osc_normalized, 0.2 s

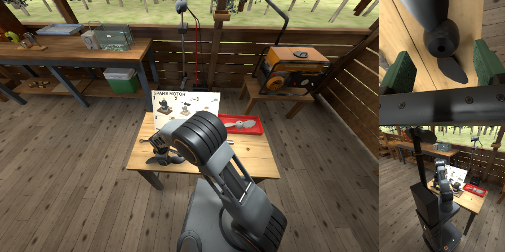R 255 409 61, 0 0 -100, -98 -21 0, 80. Base. Head 17 53. Camera 11 188 752, 57 18 -80, 29 -96 0

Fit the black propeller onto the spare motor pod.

[0.004, -0.015, -0.135, -0.001, -0.001, 0.014, -0.54, 0.000, 0.000, 0.000, 0.000, 0.000]
